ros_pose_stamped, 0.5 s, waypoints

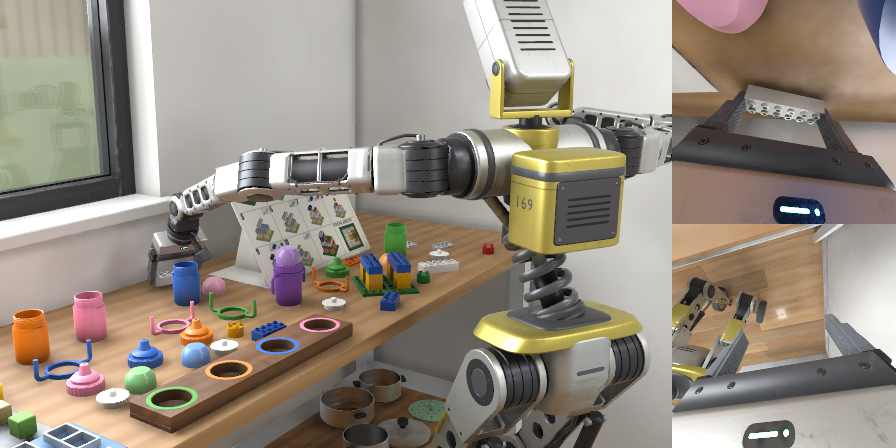R 308 -289 169, 0 0 -100, 51 -86 0, 107. L 598 553 25, 50 8 -86, -16 99 0, 95. Base. Camera -1103 898 545, 89 -39 -23, -41 -91 0
right_pose: {position: {x: 0.3079, y: -0.2892, z: 0.1689}, orientation: {x: -0.964, y: -0.267, z: 0.002, w: 0.002}}
right_gripper: {position: 0.1071}
left_pose: {position: {x: 0.5984, y: 0.5533, z: 0.0252}, orientation: {x: -0.077, y: 0.962, z: 0.021, w: 0.259}}
left_gripper: {position: 0.0949}
base: {forward: 0.0000, left: 0.0000, turn_left: 0.000}

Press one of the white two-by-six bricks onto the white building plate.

right_pose: {position: {x: 0.3076, y: -0.2894, z: 0.1690}, orientation: {x: -0.964, y: -0.267, z: 0.002, w: 0.002}}
left_pose: {position: {x: 0.5543, y: 0.5395, z: 0.1598}, orientation: {x: -0.060, y: 0.964, z: 0.019, w: 0.258}}
left_gripper: {position: 0.0847}
